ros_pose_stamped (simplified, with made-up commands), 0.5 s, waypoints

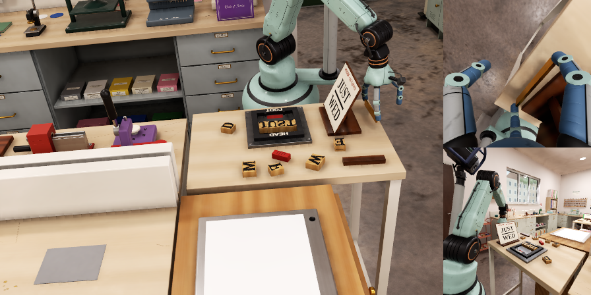R 291 386 63, -3 13 -99, 26 -96 -14, 122, tips 0 -58 149, 67 31 148, -67 32 148. Base. Camera 1793 238 904, -80 -22 -55, -20 97 -10
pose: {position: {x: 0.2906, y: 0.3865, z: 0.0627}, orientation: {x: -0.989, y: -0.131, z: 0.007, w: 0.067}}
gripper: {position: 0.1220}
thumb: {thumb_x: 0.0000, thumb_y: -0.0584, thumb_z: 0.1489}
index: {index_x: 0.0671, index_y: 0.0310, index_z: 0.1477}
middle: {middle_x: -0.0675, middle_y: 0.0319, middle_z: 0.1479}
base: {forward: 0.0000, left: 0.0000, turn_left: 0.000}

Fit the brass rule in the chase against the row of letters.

pose: {position: {x: 0.2636, y: 0.3770, z: 0.1876}, orientation: {x: -0.993, y: -0.109, z: 0.025, w: 0.033}}
gripper: {position: 0.1073}
thumb: {thumb_x: 0.0000, thumb_y: -0.0585, thumb_z: 0.1489}
index: {index_x: 0.0462, index_y: 0.0265, index_z: 0.1512}
middle: {middle_x: -0.0474, middle_y: 0.0274, middle_z: 0.1517}
base: {forward: -0.0002, left: 0.0000, turn_left: 0.000}
